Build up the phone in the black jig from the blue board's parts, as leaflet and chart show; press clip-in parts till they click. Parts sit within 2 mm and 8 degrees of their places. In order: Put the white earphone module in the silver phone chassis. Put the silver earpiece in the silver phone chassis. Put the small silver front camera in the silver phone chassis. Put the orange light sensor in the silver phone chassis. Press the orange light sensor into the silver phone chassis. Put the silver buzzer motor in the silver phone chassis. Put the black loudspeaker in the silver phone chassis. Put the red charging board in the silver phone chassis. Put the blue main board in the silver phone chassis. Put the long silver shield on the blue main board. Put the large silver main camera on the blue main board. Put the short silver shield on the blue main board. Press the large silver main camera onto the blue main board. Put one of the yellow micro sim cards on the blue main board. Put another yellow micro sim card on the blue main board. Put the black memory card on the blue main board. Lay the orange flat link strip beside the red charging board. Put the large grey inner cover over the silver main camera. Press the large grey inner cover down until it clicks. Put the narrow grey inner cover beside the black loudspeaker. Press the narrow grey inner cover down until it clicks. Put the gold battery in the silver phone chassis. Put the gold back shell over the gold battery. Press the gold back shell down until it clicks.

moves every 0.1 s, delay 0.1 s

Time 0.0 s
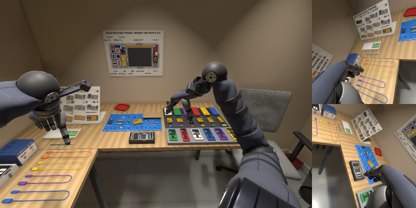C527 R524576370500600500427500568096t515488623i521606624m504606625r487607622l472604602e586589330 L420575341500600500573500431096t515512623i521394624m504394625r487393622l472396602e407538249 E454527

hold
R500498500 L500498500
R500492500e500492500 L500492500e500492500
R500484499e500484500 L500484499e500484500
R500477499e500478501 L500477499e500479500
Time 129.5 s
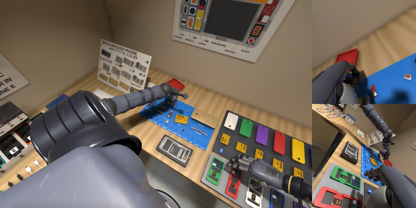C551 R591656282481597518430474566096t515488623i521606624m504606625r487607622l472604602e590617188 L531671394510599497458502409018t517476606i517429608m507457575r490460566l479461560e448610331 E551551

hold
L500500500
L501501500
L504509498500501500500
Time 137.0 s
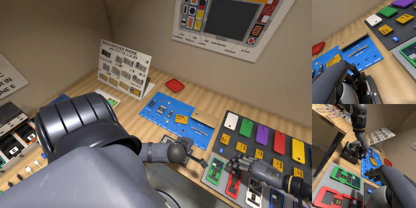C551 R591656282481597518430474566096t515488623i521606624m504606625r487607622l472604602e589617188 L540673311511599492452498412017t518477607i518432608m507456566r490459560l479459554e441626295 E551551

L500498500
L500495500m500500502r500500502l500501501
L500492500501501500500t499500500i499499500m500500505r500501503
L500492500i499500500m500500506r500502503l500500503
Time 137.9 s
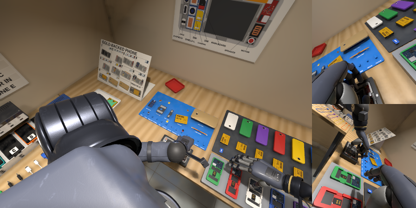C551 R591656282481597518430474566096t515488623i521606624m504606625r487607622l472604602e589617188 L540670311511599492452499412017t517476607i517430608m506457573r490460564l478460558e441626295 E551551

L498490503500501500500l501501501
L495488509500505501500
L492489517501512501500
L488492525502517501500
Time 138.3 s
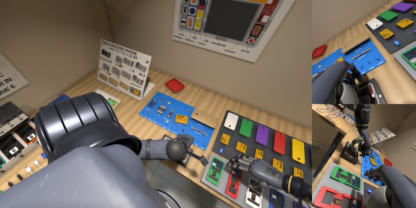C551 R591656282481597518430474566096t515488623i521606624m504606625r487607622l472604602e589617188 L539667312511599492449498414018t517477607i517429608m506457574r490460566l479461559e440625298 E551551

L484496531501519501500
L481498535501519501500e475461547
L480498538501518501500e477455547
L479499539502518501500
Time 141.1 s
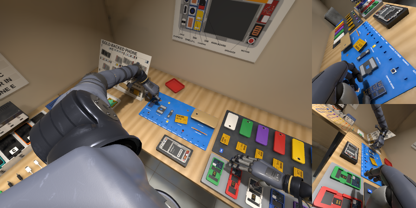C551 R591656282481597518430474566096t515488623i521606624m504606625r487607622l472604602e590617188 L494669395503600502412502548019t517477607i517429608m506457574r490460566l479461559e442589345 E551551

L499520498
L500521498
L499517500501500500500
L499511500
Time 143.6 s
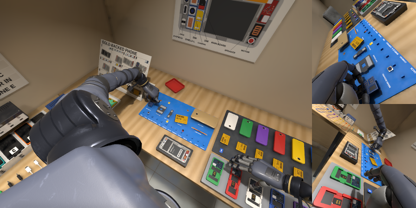C551 R591656282481597518430474566096t515488623i521606624m504606625r487607622l472604602e589617188 L494672394503600503412501548013t517473606i517434608m507457568r490459560l479460554e443592344 E551551

L506480476e471479498
L510485464e470477497
L513492453e473479496
L516497447499501499500e478481496
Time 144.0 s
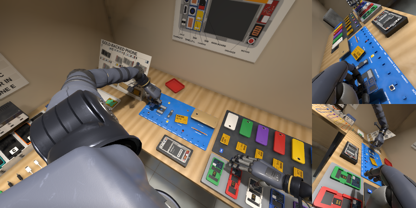C551 R591656282481597518430474566096t515488623i521606624m504606625r487607622l472604602e590617188 L497665382502600503412501548012t517473606i517434607m507457568r490459560l479460554e432584343 E551551

L516498446e484483497
L516500446
L516500446
L516500446
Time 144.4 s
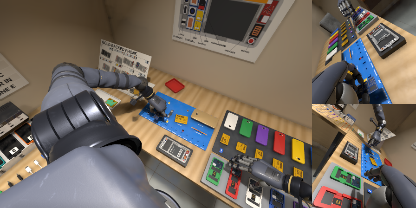C551 R591656282481597518430474566096t515488623i521606624m504606625r487607622l472604602e589617188 L504665359503600503413501549012t517473606i517434607m507457568r490459560l479460554e425576342 E551551

L516500447
L515500448500501500500
L515501450
L514503455
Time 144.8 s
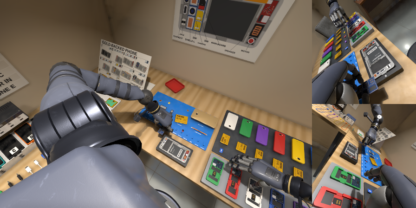C551 R591656282481597518430474566096t515488623i521606624m504606625r487607622l472604602e589617188 L511665337503600503413501550012t517473606i517434607m507457568r490459560l479460554e423575341 E551551

L512507462
L508513473
L505517482
L502516491
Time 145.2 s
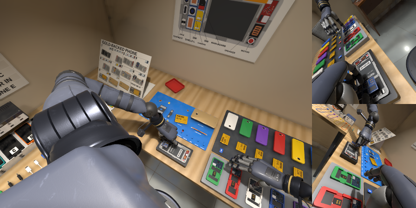C551 R591656282481597518430474566096t515488623i521606624m504606625r487607622l472604602e589617188 L516669322503600503413501550012t517473606i517434607m507457568r490459560l479460554e425582339 E551551

L500512497
L500506500
L500502500
hold
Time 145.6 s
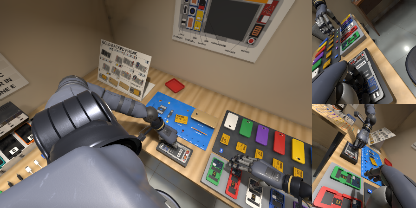C551 R591656282481597518430474566096t515488623i521606624m504606625r487607622l472604602e589617188 L516674321503600502413501549012t517473606i517434607m507457568r490459560l479460554e426587338 E551551

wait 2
L500501501499500501500
L501501501
hold
L500501500499500500500
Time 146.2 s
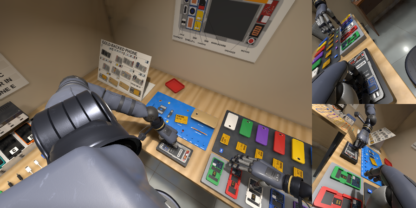C551 R591656282481597518430474566096t515488623i521606624m504606625r487607622l472604602e589617188 L516674321502600502413501550012t517473606i517434607m507457568r490459560l479460554e427587338 E551551

hold
hold
hold
hold
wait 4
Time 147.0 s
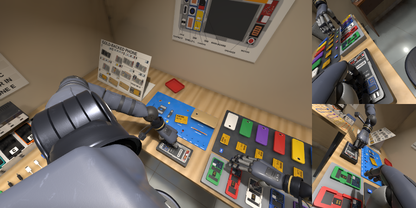C551 R591656282481597518430474566096t515488623i521606624m504606625r487607622l472604602e589617188 L516674321502600501413502549012t517473606i517434607m507457568r490459560l479460554e427587338 E551551

hold
L500500501
hold
hold
hold
hold
L501500500
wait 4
Lt500499500i500502500
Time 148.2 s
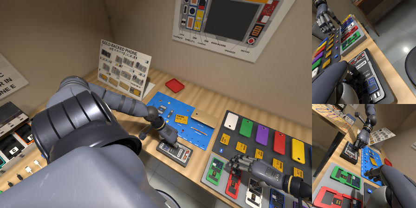C551 R591656282481597518430474566096t515488623i521606624m504606625r487607622l472604602e589617188 L516674321502600501413502549012t517473606i517434607m507457568r490459560l479460554e427587338 E551551

Lt500501500i500501500
Lt500502500i500498500
Lt500503500i500497500
hold
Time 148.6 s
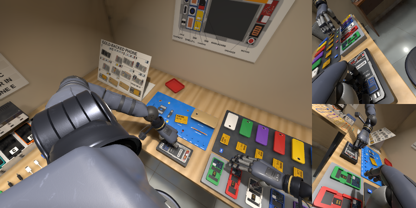C551 R591656282481597518430474566096t515488623i521606624m504606625r487607622l472604602e589617188 L516674321502600501413502549014t517474606i517433607m507457568r490459560l479460554e427587338 E551551

hold
L500499500i500498500
L500498500i499498500
L500495500m500500501r500500501l500500501
L500492500m500500504r500500502l500501502
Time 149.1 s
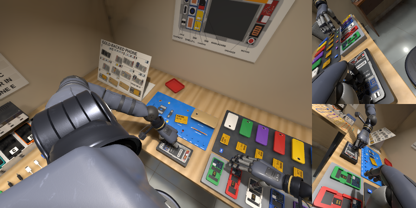C551 R591656282481597518430474566096t515488623i521606624m504606625r487607622l472604602e589617188 L516673321502600501413502549017t517476606i517430607m507457568r490459560l479460554e427587338 E551551

L500492500m500500505r499500503l500501504
Lr499500503l501501503
L500499500m500500502r500500502l501501502
Lm500500501r500500502l500500502
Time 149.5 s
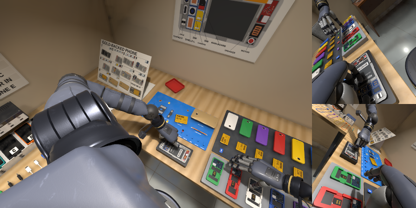C551 R591656282481597518430474566096t515488623i521606624m504606625r487607622l472604602e589617188 L516671321502600501413502549018t517476606i517430607m506457573r490459563l479461558e426585339 E551551

Lm500500501r500500502
L500496501t500499500r500501502l500500501
L499490503500499500500t500495499i501504499m500500499r500501500l501500499
L499486511500495500500t500497500i500503501m500500501r500500501l501500500
L498488522500488501500t500497499i501503499m499500500r500500499
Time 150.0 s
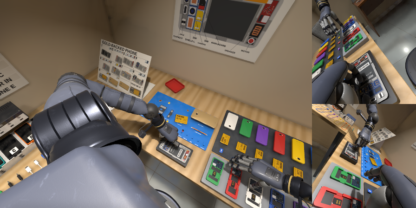C551 R591656282481597518430474566096t515488623i521606624m504606625r487607622l472604602e589617188 L516669322502600501413502549016t517475606i517431607m506457574r490460566l479461559e426584339 E551551

L496492535500483501500t500492497i501507497m500500498r500499498l500500498
L495496545500482501500t500501500i500501500m500499500r500500501l500500501
L494498550500482501500t500497499i500506499m500500499r500500499l500500499
L494499553500482501500t500504502i500498502m500500502r500500501l500500501
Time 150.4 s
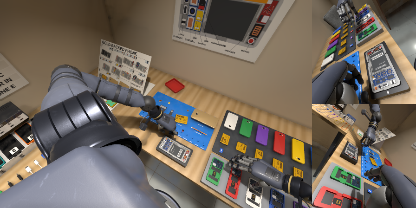C551 R591656282481597518430474566096t515488623i521606624m504606625r487607622l472604602e589617188 L515665336501600501404500529007t517469604i518436605m506457572r490460565l479461558e424577341 E551551

L494500553500482501500i500498501
L494500553500482502500r500500501
L495500554501482502500
L495499554501482501500
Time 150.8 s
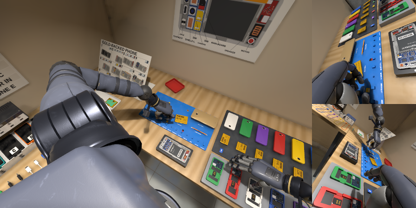C551 R591656282481597518430474566096t515488623i521606624m504606625r487607622l472604602e589617188 L512665358499600500400499503011t517472606i518434607m506457574r490460566l479461559e424575342 E551551

L494500553500482501500
L494500553500482501500
L494500550500482501500
L495501546500482501500
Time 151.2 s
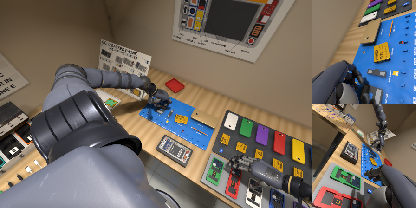C551 R591656282481597518430474566096t515488623i521606624m504606625r487607622l472604602e589617188 L509665381497600499403497476012t517472606i518434607m506457574r490460566l479461559e427579342 E551551

L495503541500481501500
L496506534500481501500
L498510524500486501500
L499514513501493501500
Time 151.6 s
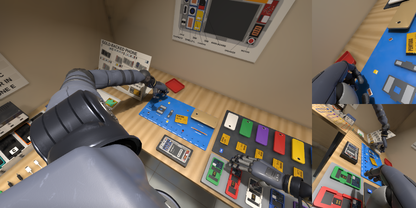C551 R591656282481597518430474566096t515488623i521606624m504606625r487607622l472604602e589617188 L507666399496600497413495450012t517472606i518434607m506457574r490460566l479461559e432584343 E551551

L499512505
L500506501
hold
hold
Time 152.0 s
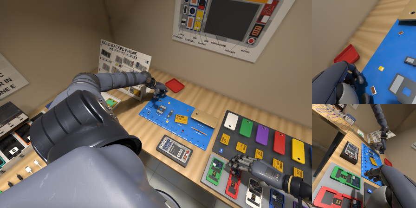C551 R591656282481597518430474566096t515488623i521606624m504606625r487607622l472604602e589617188 L507671403496600497417495445012t517472606i518434607m506457574r490460566l479461559e435588343 E551551

L501510499
L501520498
L502522497
L501517499
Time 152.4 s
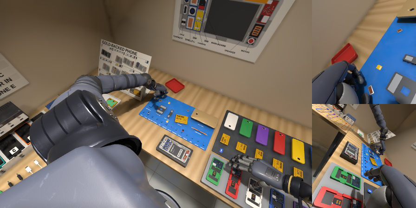C551 R591656282481597518430474566096t515488623i521606624m504606625r487607622l472604602e589617188 L507675402496600497417495445012t517472606i518434607m506457574r490460566l479461559e437590342 E551551

L500510500
L500505500
hold
L499502499i499499501
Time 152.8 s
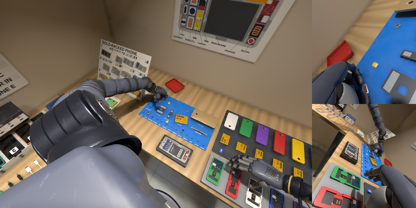C551 R591656282481597518430474566096t515488623i521606624m504606625r487607622l472604602e589617188 L507680402496600498417495445012t517472606i518435607m506457574r490460566l479461559e439594341 E551551

Lt500496500i500503501
Lt500495500i500504501
hold
Lt500497500i500504501
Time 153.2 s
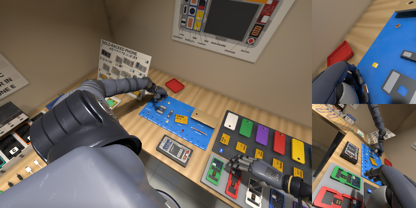C551 R591656282481597518430474566096t515488623i521606624m504606625r487607622l472604602e589617188 L507679402496600498417496445007t517469606i518437607m506457574r490460566l479461559e439594341 E551551

Lt500502500i500500501
Lt500501499i500501499m500500498r500500499l500500499
Lt500500499i500502499m500500497r500500497l500500498
L499501499m500500497l501500497
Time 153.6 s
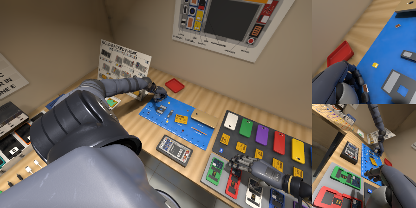C551 R591656282481597518430474566096t515488623i521606624m504606625r487607622l472604602e589617188 L507679402496600498417496445007t517469606i518438607m506457573r490460565l478461559e439593341 E551551

L499498499m500500497r500500497l501499498
L499494499r500499498
L499490500t500499500i500502500l500500499
L500492500
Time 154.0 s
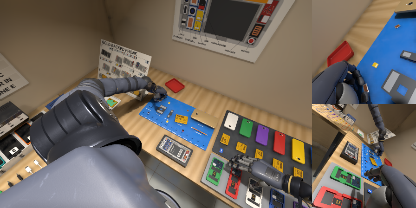C551 R591656282481597518430474566096t515488623i521606624m504606625r487607622l472604602e589617188 L507678402496600497417495445006t517469606i518438607m506457570r490459562l479460556e439593341 E551551

Lt500498499
Li500503499
hold
L500499500
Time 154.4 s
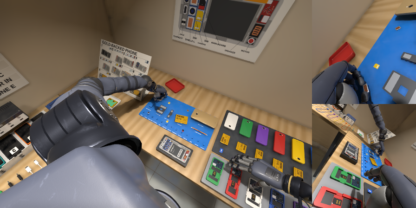C551 R591656282481597518430474566096t515488623i521606624m504606625r487607622l472604602e589617188 L507677402496600497417495445006t517469606i518438608m506457570r490459562l479460556e438591342 E551551

L500492500
L500485498e493487505
L500478491500498500500
L500476481500496500500
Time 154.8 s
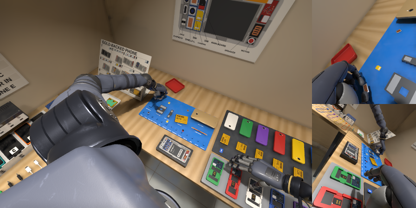C551 R591656282481597518430474566096t515488623i521606624m504606625r487607622l472604602e589617188 L507672401496600498417495445006t517469606i518438608m506457570r490459562l479460556e436589342 E551551

L500481467500493500500
L501488454500492500500
L502495447500492499500
L502498446500491499500
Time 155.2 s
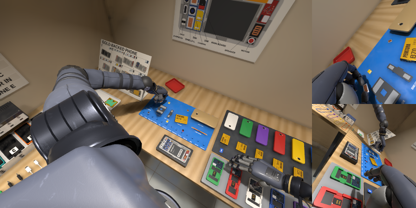C551 R591656282481597518430474566096t515488623i521606624m504606625r487607622l472604602e590617188 L508665386496600498422495437006t517469606i518438608m506457570r490459562l479461556e427579342 E551551

L502500446500491499500
L503500446500491499500
L502501446500491500500
L502500446500491500500
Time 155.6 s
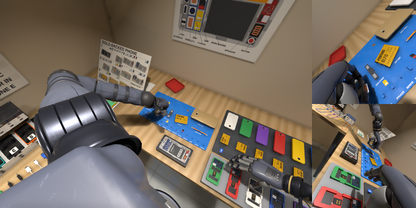C551 R591656282481597518430474566096t515488623i521606624m504606625r487607622l472604602e590617188 L509665362498600498431497427006t517469606i518438608m506457570r490459562l479461556e421580337 E551551

L502500446500491499500
L501501446500491500500
L501501447501491500500
L502501449501491500500
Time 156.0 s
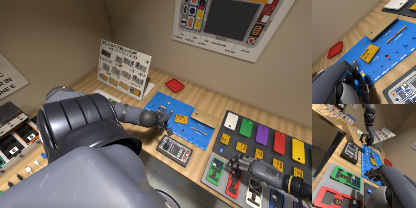C551 R591656282481597518430474566096t515488623i521606624m504606625r487607622l472604602e590617188 L509665339498600498442498419006t517469606i518438608m506457570r490459562l479461556e418591328 E551551

L502505456500492500500
L501509463500492500500
L501514473500494500500
L501517483500496500500
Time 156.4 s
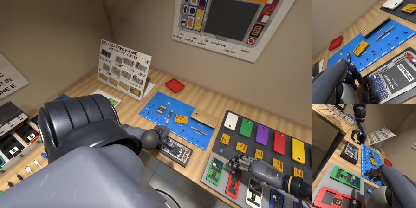C551 R591656282481597518430474566096t515488623i521606624m504606625r487607622l472604602e589617188 L510667322499600499453499412006t517469606i518438608m506457570r490459562l479461556e419605314 E551551

L500516492
L500512497
L500506500
hold
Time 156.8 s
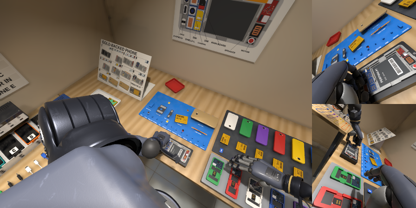C551 R591656282481597518430474566096t515488623i521606624m504606625r487607622l472604602e590617188 L510673318499600499455499411006t517469606i518438608m506457570r490459562l479461556e420609308 E551551

hold
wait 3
L500500500500499500500
hold
L500501499
